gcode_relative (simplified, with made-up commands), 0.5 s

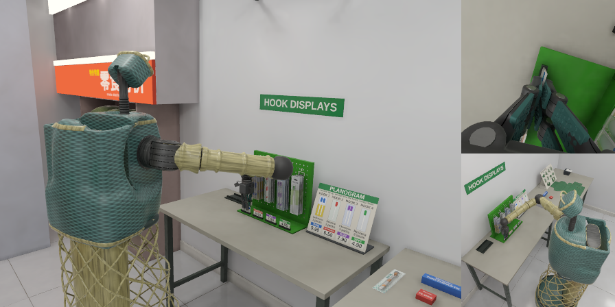R 724 -282 53, 1 0 -100, 96 -29 1, 2. Base. Camera -1027 -1177 798, 85 49 -21, 50 -86 2

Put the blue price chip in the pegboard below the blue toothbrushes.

G91 G1 X0.2 Y0.8 Z0.4 A-0.1 B0.1 C0.1 S24.0
